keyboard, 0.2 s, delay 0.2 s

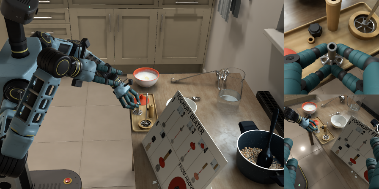R -116 563 906, 46 57 68, 86 -11 -49, 112, tips 19 -66 131, 19 66 131, -19 66 131, -19 -66 131. L -1 986 1301, 66 70 -29, -40 0 -92, 7, tips 19 12 130, 19 -11 130, -19 -6 128, -19 5 128. Base. Camera 1778, 2 58 82, 100 -3 0

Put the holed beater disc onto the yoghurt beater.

L> r23 s1 x7
